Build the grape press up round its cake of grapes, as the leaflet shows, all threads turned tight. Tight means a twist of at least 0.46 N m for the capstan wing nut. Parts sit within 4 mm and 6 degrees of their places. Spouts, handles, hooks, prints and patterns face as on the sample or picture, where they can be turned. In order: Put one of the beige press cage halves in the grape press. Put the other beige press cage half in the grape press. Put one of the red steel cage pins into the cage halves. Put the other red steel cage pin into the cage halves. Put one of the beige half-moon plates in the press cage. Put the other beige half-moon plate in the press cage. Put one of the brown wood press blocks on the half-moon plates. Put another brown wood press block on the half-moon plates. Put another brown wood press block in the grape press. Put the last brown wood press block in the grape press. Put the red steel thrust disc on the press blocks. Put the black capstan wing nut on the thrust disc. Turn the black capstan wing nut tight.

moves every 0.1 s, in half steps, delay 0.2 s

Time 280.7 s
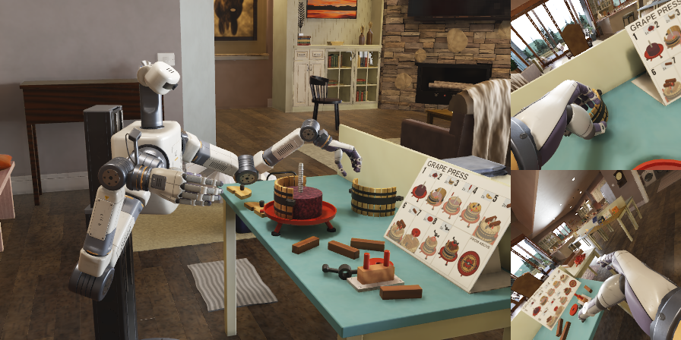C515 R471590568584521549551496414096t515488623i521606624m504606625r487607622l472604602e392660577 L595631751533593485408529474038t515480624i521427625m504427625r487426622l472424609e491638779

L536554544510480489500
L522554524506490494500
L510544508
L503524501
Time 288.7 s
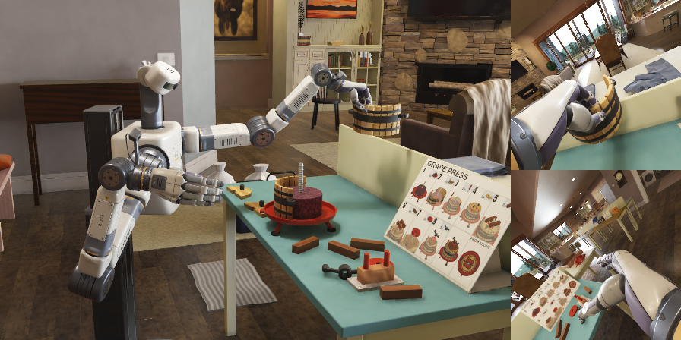C515 R473590564585521549551496414096t515488623i521606624m504606625r487607622l472604602e394660571 L606572758544590499418540459001t521462623i521443626m504448624r487451621l473440608e507595761

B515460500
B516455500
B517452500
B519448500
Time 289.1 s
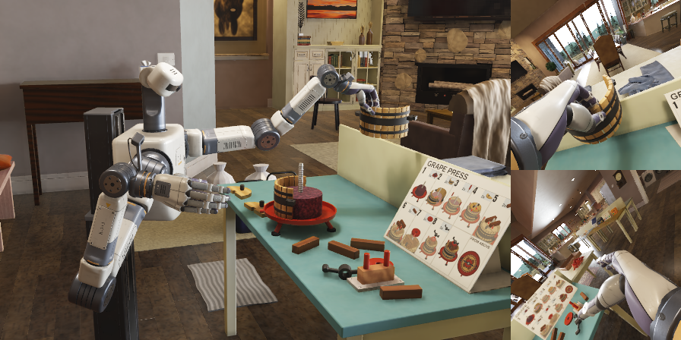C515 R478590548584521549551496414096t515488623i521606624m504606625r487607622l472604602e400660554 L612573742544590499418540459001t521462623i521443626m504448624r487451621l473440608e512596744

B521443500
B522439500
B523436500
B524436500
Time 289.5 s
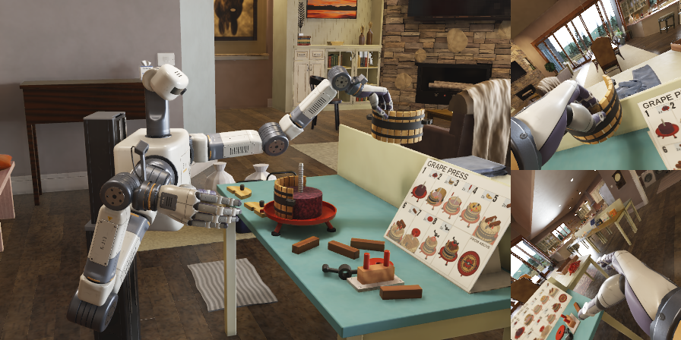C515 R485590524584521549551496414096t515488623i521606624m504606625r487607622l472604602e407660529 L619572718544590499418540459001t521462623i521443626m504448624r487451621l473440608e520596719

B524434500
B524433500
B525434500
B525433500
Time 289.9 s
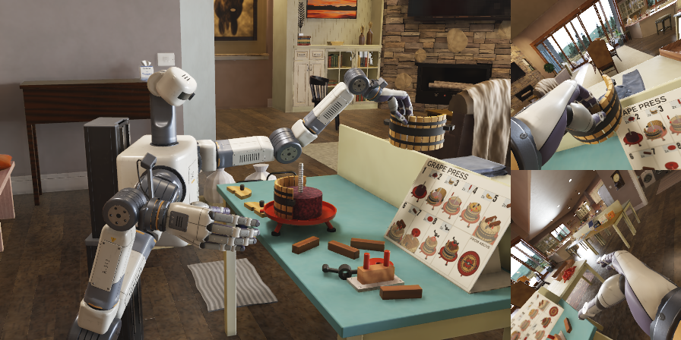C515 R495590494584521549551496414096t515488623i521606624m504606625r487607622l472604602e417660499 L629573688544590499418540459001t521462623i521443626m504448624r487451621l473440608e529596689

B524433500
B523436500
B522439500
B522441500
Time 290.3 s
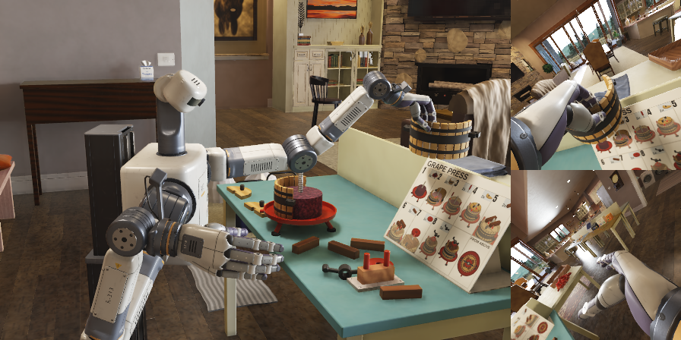C515 R504590464584521549551496414096t515488623i521606624m504606625r487607622l472604602e426660470 L638572658544590499418540459001t521462623i521443626m504448624r487451621l473440608e539596659

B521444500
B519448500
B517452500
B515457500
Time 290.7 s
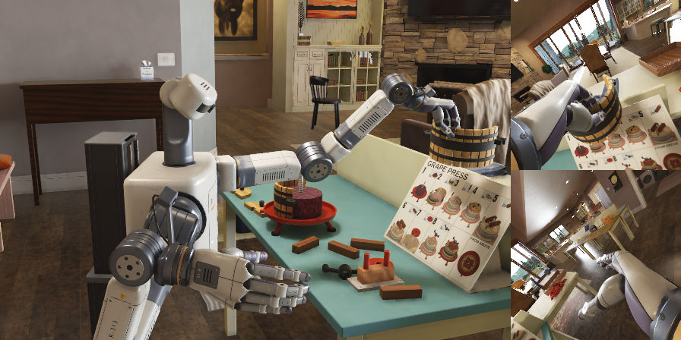C515 R513590438584521549551496414096t515488623i521606624m504606625r487607622l472604602e434660444 L647573632544590499418540459001t521462623i521443626m504448624r487451621l473440608e547596634

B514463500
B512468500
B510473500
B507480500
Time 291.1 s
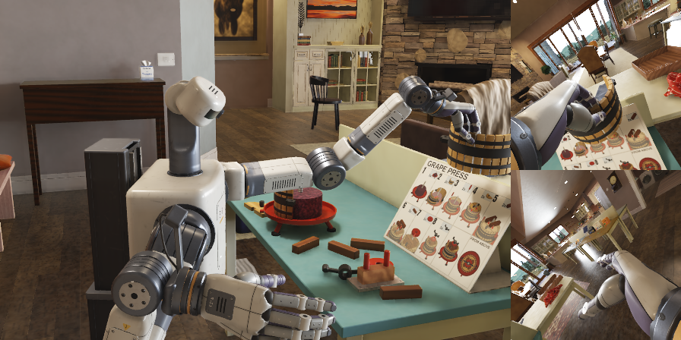C515 R518590419584521549551496414096t515488623i521606624m504606625r487607622l472604602e440660427 L652572613544590499418540459001t521462623i521443626m504448624r487451621l473440608e552596617

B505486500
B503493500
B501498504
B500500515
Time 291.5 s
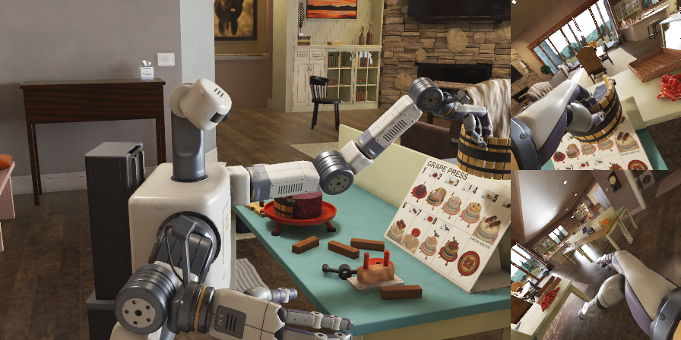C515 R521590411584521549551496414096t515488623i521606624m504606625r487607622l472604602e442660420 L655572605544590499418540459001t521462623i521443626m504448624r487451621l473440608e554596610

B499500532
B500500548
B501500559
B500499565
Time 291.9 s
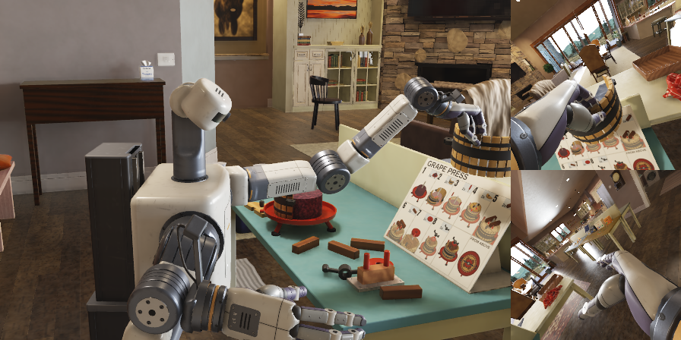C515 R529590416581521555557496418096t515488623i521606624m504606625r487607622l472604602e452660420 L649572618544590502421540454001t521462623i521443626m504448624r487451621l473440608e547596619

B499499565
B500500560
B501500550
B500500535
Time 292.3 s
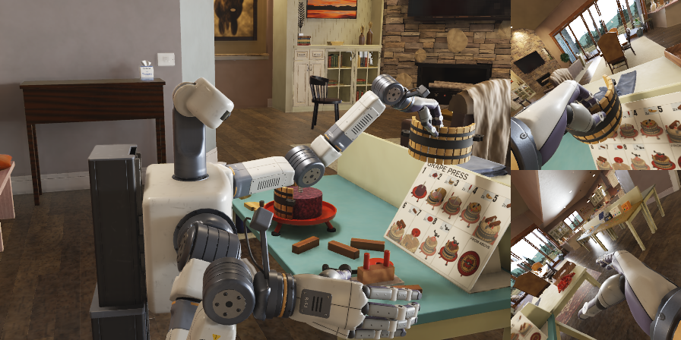C515 R550590433569521569572496430096t515488623i521606624m504606625r487607622l472604602e473660422 L629572655543590510431540439001t521462623i521443626m504448624r487451621l473440608e528596635

B500500518
hold
hold
hold
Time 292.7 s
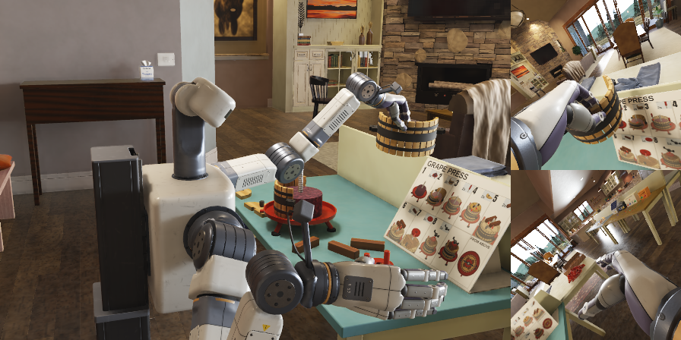C515 R558590442562521575578496437096t515488623i521606624m504606625r487607622l472604602e481660423 L617572671541590514437540433001t521462623i521443626m504448624r487451621l473440608e521596640

hold
hold
Lt489465480i498527486m501509495r502506497
hold
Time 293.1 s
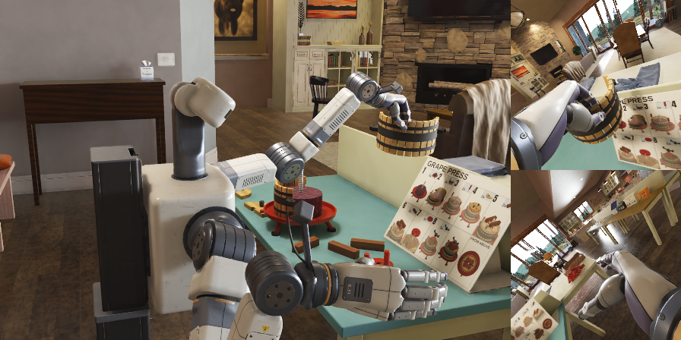C515 R558590442563521575577496437096t515488623i521606624m504606625r487607622l472604602e481660423 L618572670541590514437540434001t521462623i521443626m504448624r487451621l473440608e522596640

hold
Lm500508495r500505497
hold
hold
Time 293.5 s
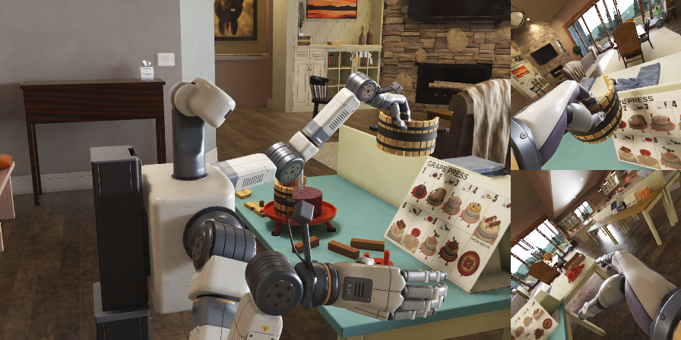C515 R558590442563521575577496437096t515488623i521606624m504606625r487607622l472604602e481660423 L617572670541590514437540434002t521462623i521443626m505448624r489451621l473440608e522596640

L495504503500494500500
L487514510500486500500m500509495r502507497
L477528521499476498500
L471538529497468499500
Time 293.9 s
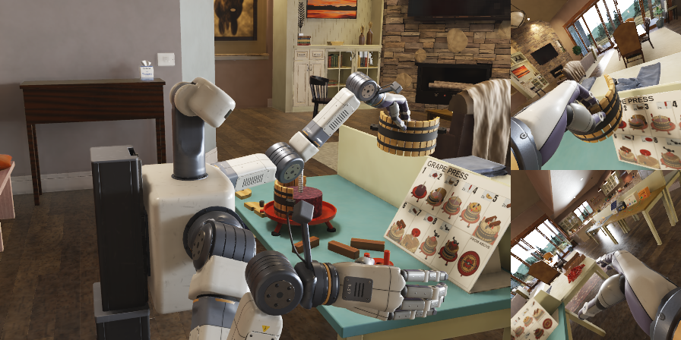C515 R558590442563521575577496437096t515488623i521606624m504606625r487607622l472604602e481660423 L617573670541590515438540432002t521462623i521443626m504447624r487450621l473440608e521597640

L467544534497462499500m501510494
L464544533497460499500
L464544533497460499500
L464544533497460499500
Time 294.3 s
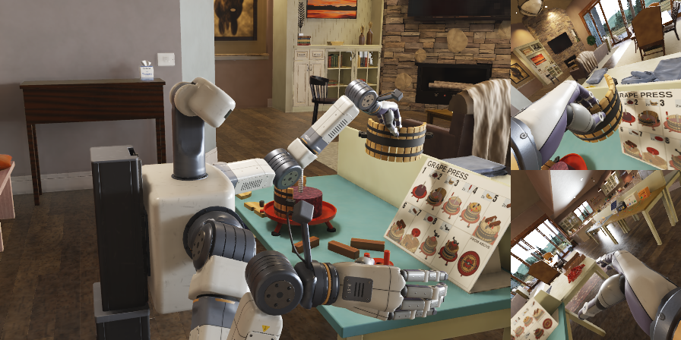C515 R558590442563521575577496437096t515488623i521606624m504606625r487607622l472604602e481660423 L611581677537590523456539419002t521462623i521443626m503448624r488450622l473440608e520604643

L465544535499458498500
L465544535499460498500
L464544533499460498500
L464544533497460499500
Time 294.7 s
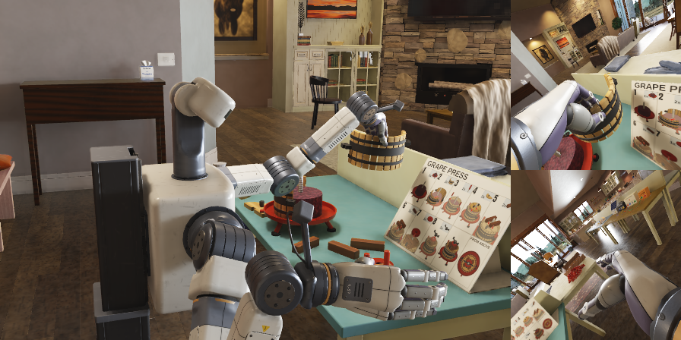C515 R558590442563521575577496437096t515488623i521606624m504606625r487607622l472604602e481660423 L604590684531590531481538409002t520462623i521443626m502448624r488450622l473440608e518609644

L466544532498460497500
L467546534499460498500
L467544534499460498500
L465544535499460498500
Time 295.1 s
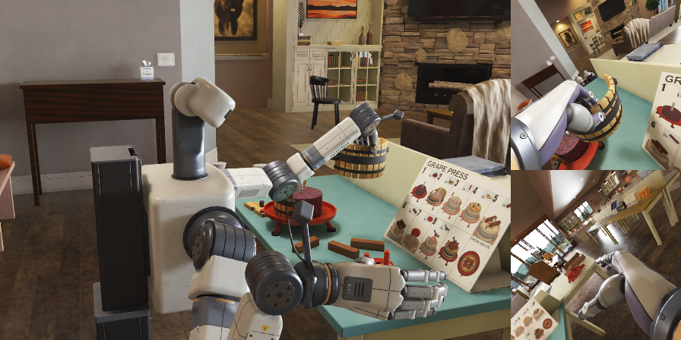C515 R558590442563521575577496437096t515488623i521606624m504606625r487607622l472604602e481660423 L596599691523590537507536407002t520462623i521443626m502448624r488450622l473440608e518612644

L467544534499460498500
L465544535499460498500
L467544534498460497500
L465546535500458496500
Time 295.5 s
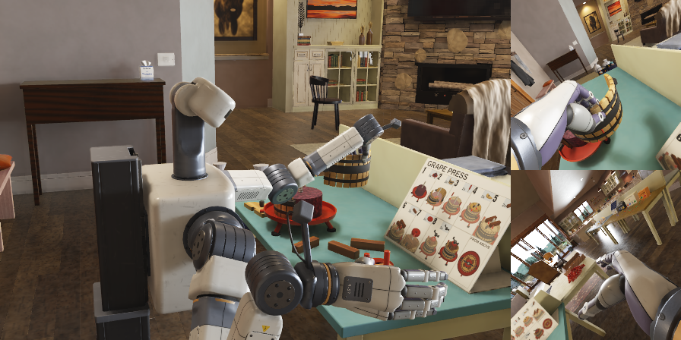C515 R558590442563521575577496437096t515488623i521606624m504606625r487607622l472604602e481660423 L589608698514590541533535412002t520462623i521443626m502448624r488450622l473440608e518613643

L467544534501460497500
L465544535501460497500
L463548532499468498500
L462556526500478500500
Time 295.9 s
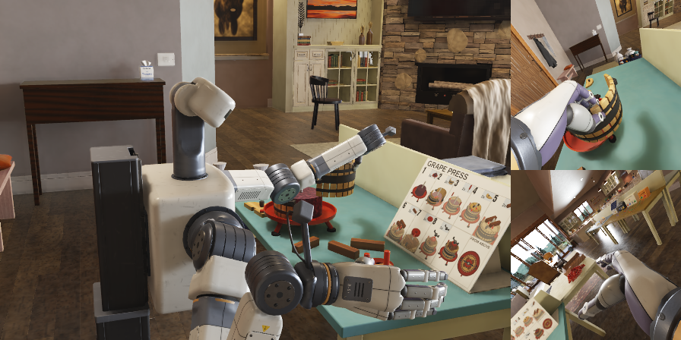C515 R558590442563521575577496437096t515488623i521606624m504606625r487607622l472604602e481660423 L582618706504590543557533425002t520462623i521443626m502448624r488450622l473440608e520611641

L464558517500488500500
L472546512e471538525
L483528506e478526518
hold
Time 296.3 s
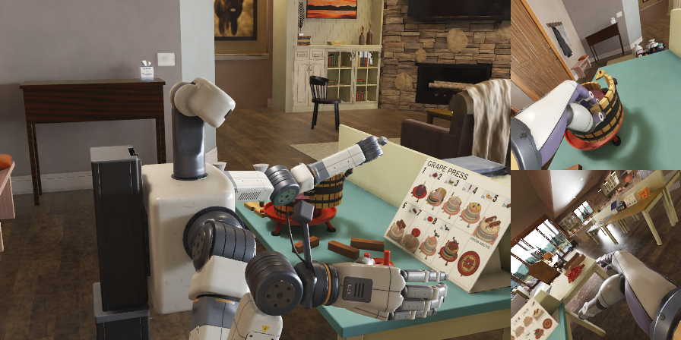C515 R558590442563521575577496437096t515488623i521606624m504606625r487607622l472604602e481660423 L574629710499590543568532434002t520462623i521443626m502448624r488450622l473440608e517617643

hold
hold
hold
L498500501
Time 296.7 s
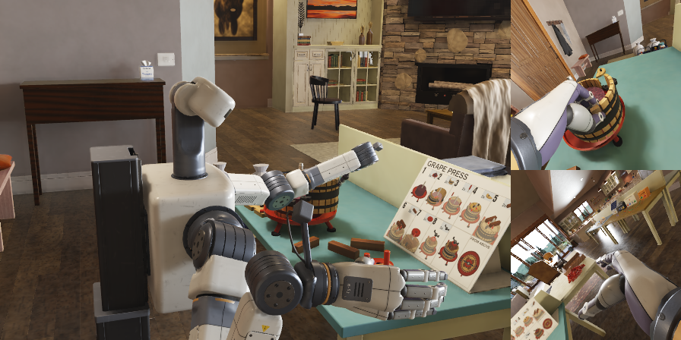C515 R558590442563521575577496437096t515488623i521606624m504606625r487607622l472604602e480660423 L573631711499590543568532434002t520462623i521443626m502448624r488450622l473440608e516619644

L488506503501496497500
L478514506499492494500
L476524507499494494500
L481530504500496496500
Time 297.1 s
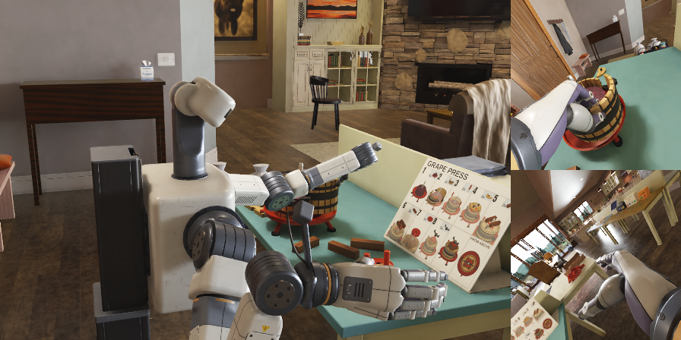C515 R558590441563521575577496437096t515488623i521606624m504606625r487607622l472604602e481660423 L571633712500590543570531435002t520462623i521443626m502448624r488450622l473440608e514620645

L489530502
L496522500
L499512498r501508496
hold
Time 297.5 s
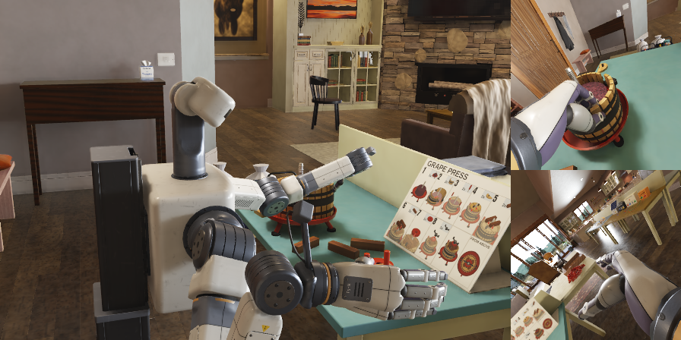C515 R558590442563521575577496437096t515488623i521606624m504606625r487607622l472604602e481660423 L568638712501591542572529437002t520462623i521443626m502448624r488450622l473440608e511625647

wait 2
L500500500t489468483i498525488m502509496
Lt487475488i499521491m502507497r501507496
L498500501t488482492i499516493m502504498r501505497l500499501
Lt490490496i501512496m501502499r501503499
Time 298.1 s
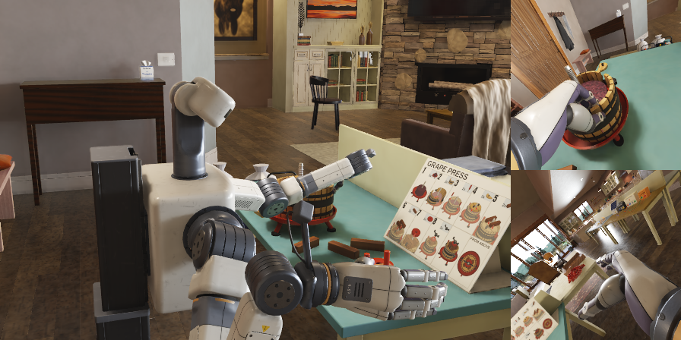C515 R558590442563521575577496437096t515488623i521606624m504606625r487607622l472604602e481660423 L568639712501591542572529437002t520462623i521443626m503448624r488450622l473440608e511625646

L497500502t493493498i504510497m501501500r501501500
L497502502t493495498i502508497m500500499
L497502502t494496499i501506498m500500499r500502499l500501500
Lt494497499i500505498
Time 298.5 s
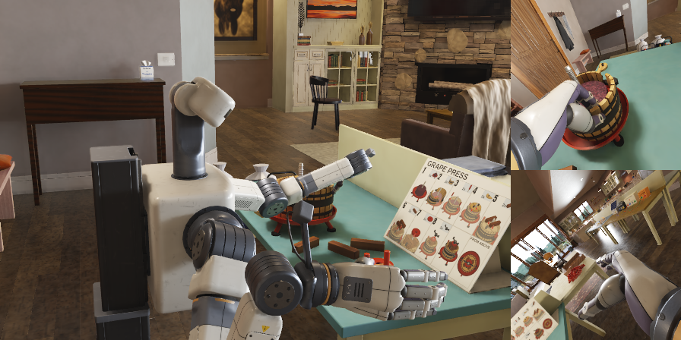C515 R558590441563521575577496437096t515488623i521606624m504606625r487607622l472604602e480660423 L568639712501590543572529437005t519465624i520444626m504447625r488449622l473439609e511625647

L498502501t494497499i500504499m500501500
Lt495497499
Lt496498499i500503499
Lm500500501r500501499
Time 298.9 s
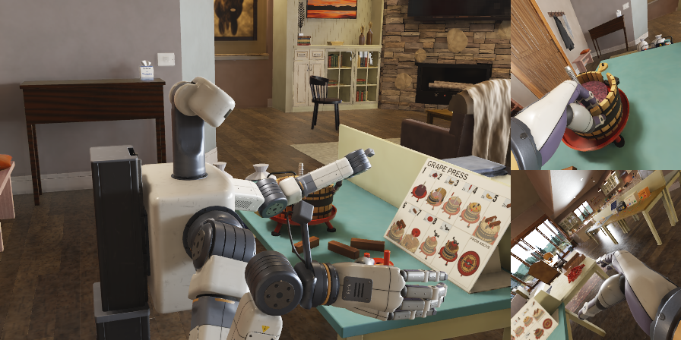C515 R558590441563521575577496437096t515488623i521606624m504606625r487607622l472604602e481660423 L567639713501591543572529437006t518466624i521443626m504446624r487449622l472440609e511626647

hold
Lm500499500
Lt496498500
L500500500500498500500t496494498i500504498m500500499l500501500
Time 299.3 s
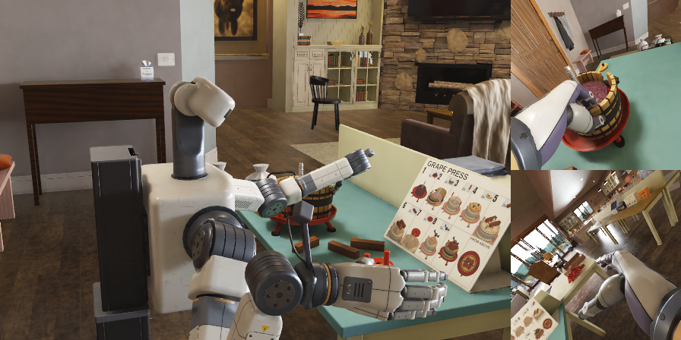C515 R558590441563521575577496437096t515488623i521606624m504606625r487607622l472604602e481660423 L567639713501591543572529437007t517467624i521444626m504446625r487448622l472440609e511626647

L499500498500492500500t496489497i500506498m500502499
L499500498500490500500t497486496i500508498m500503499
L497500499i499508497r501503499l500501500
L494500501t497488496i499509497
L490500503
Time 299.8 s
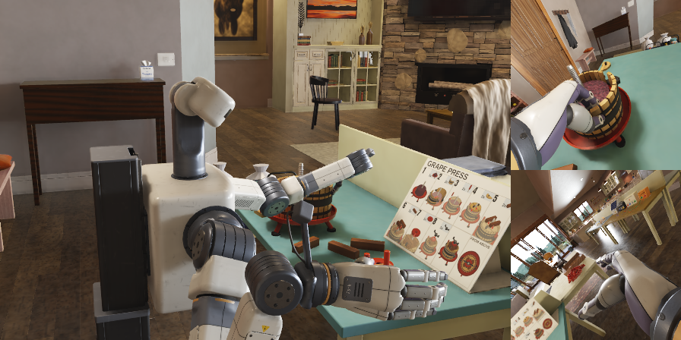C515 R558590441563521575577496437096t515488623i521606624m504606625r487607622l472604602e481660423 L567639712499591542575529440006t517466624i521444626m504447625r487448622l472441609e512624646

L493500504l500501500
hold
hold
hold
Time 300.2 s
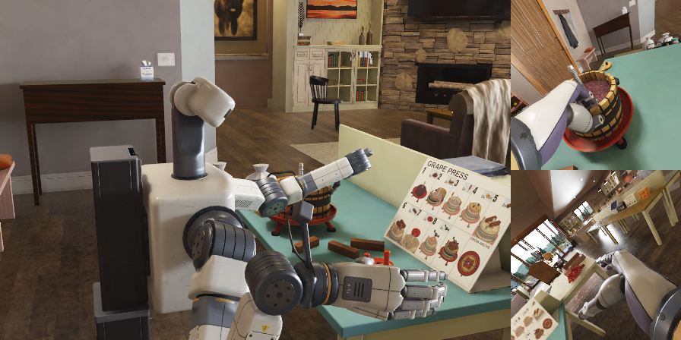C515 R558590442563521575577496437096t515488623i521606624m504606625r487607622l472604602e481660423 L566639713499591542575529440005t517466624i521443626m504447625r488448622l472442609e511625647

hold
hold
L495500496500504500500
L490500492500508500500
L488500496t496488496r500502499l500501500
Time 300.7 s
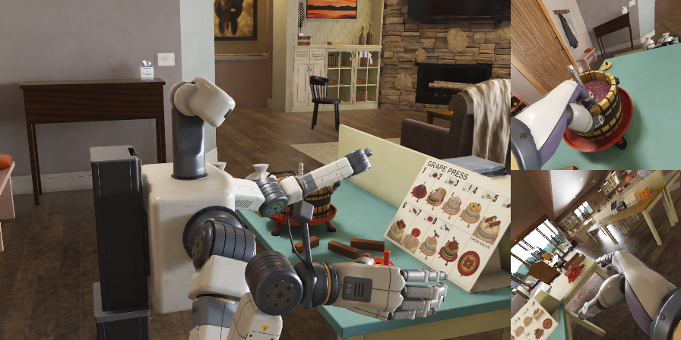C515 R558590442563521575577496437096t515488623i521606624m504606625r487607622l472604602e481660423 L566639713499591542574529439006t517466624i521443626m504447625r488448622l472442609e510626647

L490500499
L492500502
L494500501
L497500502
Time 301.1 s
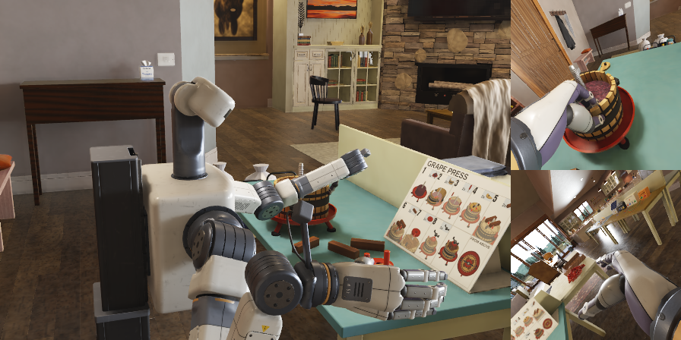C515 R558590442563521575577496437096t515488623i521606624m504606625r487607622l472604602e481660423 L564639712500591542573529438005t517466624i521443626m504447625r487448622l472442610e507628649

Lt495488496l501502499
hold
hold
Ll500499500
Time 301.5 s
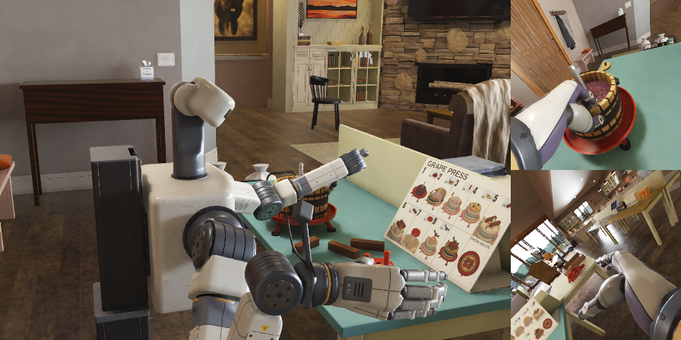C515 R558590442563521575577496437096t515488623i521606624m504606625r487607622l472604602e481660423 L563639712500591542573529438005t516466624i521443626m504447625r487448622l473443609e507629649

hold
hold
L502500508500496500500
L502500515500492500500
L499500514501492502500
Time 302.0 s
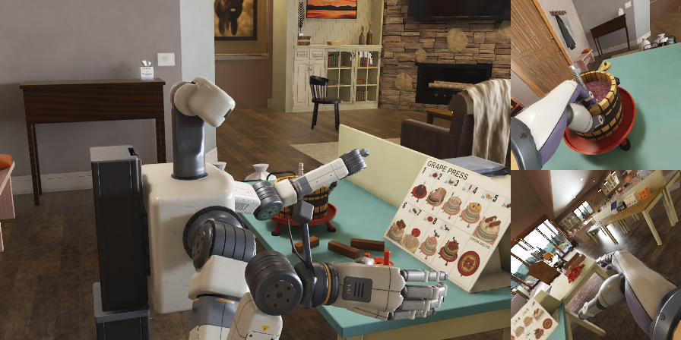C515 R558590442563521575577496437096t515488623i521606624m504606625r487607622l472604602e481660423 L563639712500591542573529438005t516466624i521443626m504447625r487448622l472442609e508628649

L494500509t494489496m501503498
L493500504
hold
hold
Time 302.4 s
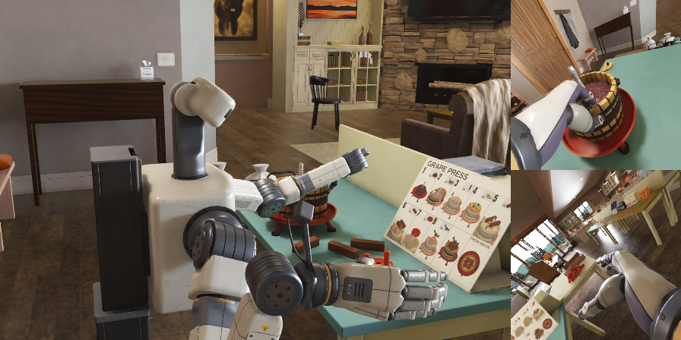C515 R558590441563521575577496437096t515488623i521606624m504606625r487607622l472604602e481660423 L563639715498590543575530441006t516466624i521444626m504447624r487448622l472442609e509626649

L500500500500500500500
hold
hold
L498500501500498500500
L499500503500494500500
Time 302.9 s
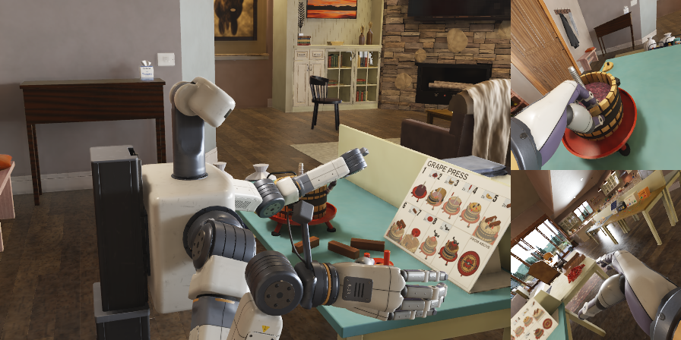C515 R558590442563521575577496437096t515488623i521606624m504606625r487607622l472604602e481660423 L562639715498590543575529441006t516466624i521444626m504447624r487448622l472442609e509626649

hold
hold
hold
hold
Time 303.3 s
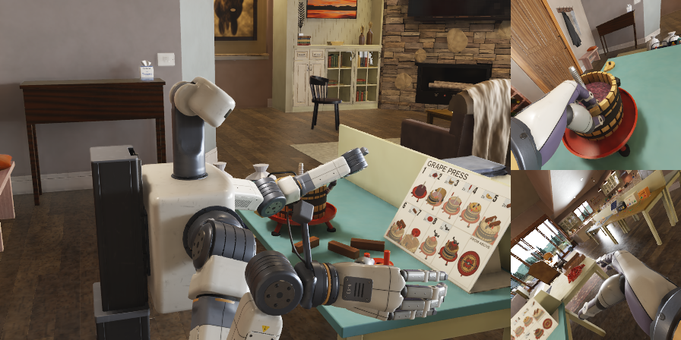C515 R558590442563521575577496437096t515488623i521606624m504606625r487607622l472604602e481660423 L562639715497591542577529443006t516466624i521444626m504447624r487448622l472441609e510625648

hold
Lt497494498i500504498m500501499r500501500
Lt500501500i500501500m500501500r500501500
Lt500502500i500498500m500498500r500498500l500498500
Lt500504500i500496500m500496500r500495500l500497500
L500502500t499510500i500485500m500490500r500482500l501491500
Lt499514500i500484499m500485501r500485500l500491500
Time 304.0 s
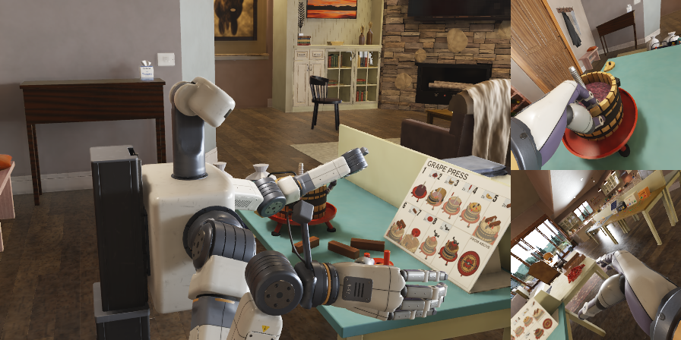C515 R558590442563521575577496437096t515488623i521606624m504606625r487607622l472604602e481660423 L562639715497591542577529443009t517468624i521442626m504446624r487447622l473441609e510625648

Lt499507500i500489499m500487501r501491499l500490500
Li500497500r500494499l499492500
Li500501500m500496500r500496500
Lt500499500
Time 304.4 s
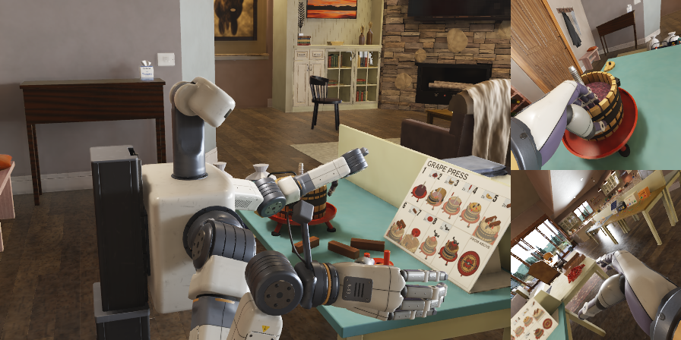C515 R558590442563521575577496437096t515488623i521606624m504606625r487607622l472604602e481660423 L562639715497590543577529443035t515479624i521427625m504431625r488432621l473430609e510625648

hold
hold
hold
L501482497t500496500i500501500m500501500r500502500l500502500
L500462493t500492499i500504500m500502500
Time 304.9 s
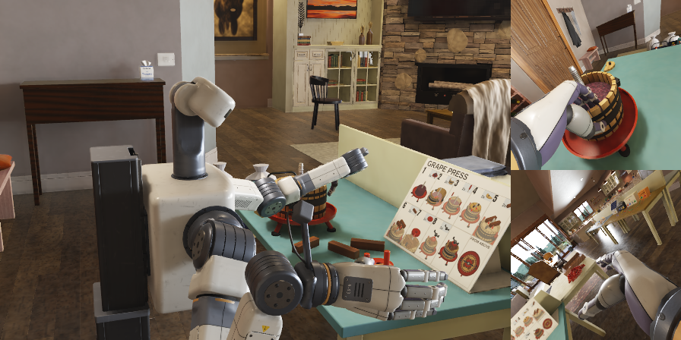C515 R558590442563521575577496437096t515488623i521606624m504606625r487607622l472604602e481660423 L562639715497590543577529443035t515478624i521429625m504428625r487428622l472426609e510625648

L492440484501500497500t500497500i500501500m500501500e516506483
L477430477500500493500t500494498i500504499m500502499e524532462
L447440471501496483500t500503500i500499500m500501500e517564447
L416456476501494474500e502576450
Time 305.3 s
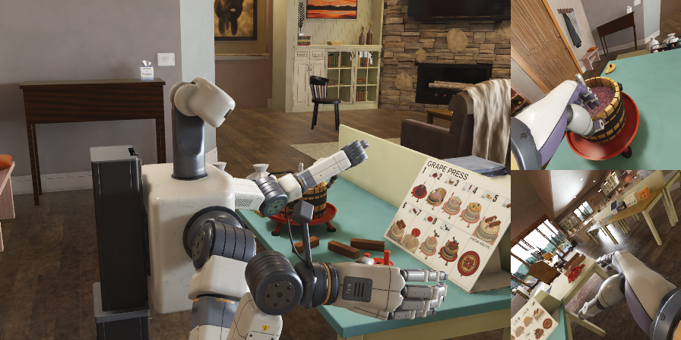C515 R558590442563521575577496437096t515488623i521606624m504606625r487607622l472604602e481660423 L561629712500591543577527443027t515472624i521431625m504430625r487430622l472428609e512627645

L396472498503492466500e493572457
L393480520503490463500t500502501e495550465
L399488538503490463500e505530469
L405492548505490462500e515512470
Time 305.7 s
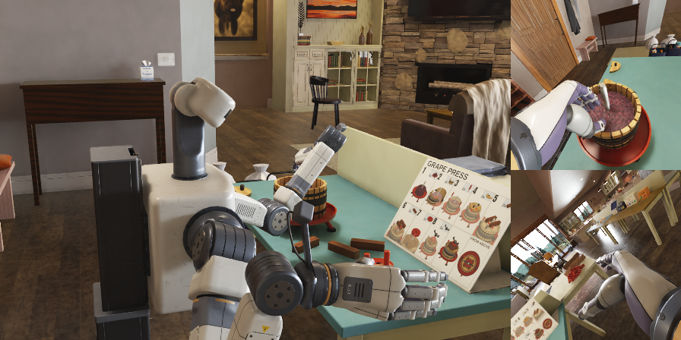C515 R558590441563521575577496437096t515488623i521606624m504606625r487607622l472604602e481660423 L543621711518588544584510446030t515475624i521430625m504431625r487430622l472428609e512640637

L408494556505490462500e513500483
L408498560505490462500e499498503
L421514559505492466500
L442532551505494474500
